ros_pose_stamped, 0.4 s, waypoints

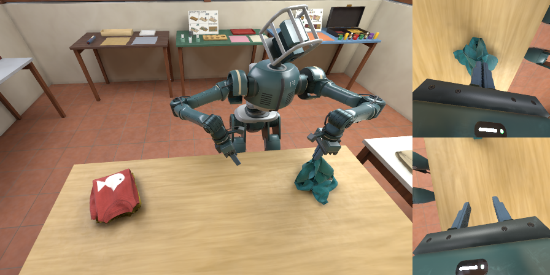R 436 -286 194, 16 50 -85, 98 1 18, 50. L 477 61 209, -1 0 -100, -99 11 1, 3. Base. Camera 956 -481 842, -71 8 -70, 11 99 1
right_pose: {position: {x: 0.4361, y: -0.2863, z: 0.1936}, orientation: {x: -0.661, y: -0.699, z: -0.246, w: 0.121}}
right_gripper: {position: 0.0501}
left_pose: {position: {x: 0.4765, y: 0.0613, z: 0.2095}, orientation: {x: 0.667, y: -0.745, z: -0.003, w: 0.004}}
left_gripper: {position: 0.0025}
base: {forward: 0.0000, left: 0.0000, turn_left: 0.000}

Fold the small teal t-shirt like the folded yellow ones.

right_pose: {position: {x: 0.4361, y: -0.2863, z: 0.1934}, orientation: {x: -0.661, y: -0.699, z: -0.246, w: 0.121}}
left_pose: {position: {x: 0.4846, y: 0.0558, z: 0.2758}, orientation: {x: 0.677, y: -0.730, z: 0.077, w: 0.059}}
left_gripper: {position: 0.0042}
base: {forward: 0.0002, left: 0.0001, turn_left: 0.000}
